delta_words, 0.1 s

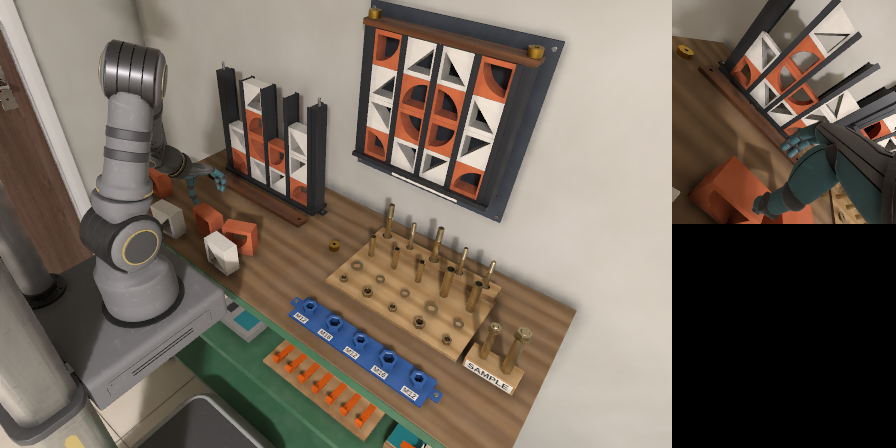R -306 675 943, 11 99 3, 69 -10 72, 63, tips 13 2 104, 18 77 105, 3 77 105. Base. Camera 1599, 3 63 78, 100 -4 0

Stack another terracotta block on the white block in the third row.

R left 11 down 16 near 5 tipaway 0 open 1t500500500i500500500m500500500
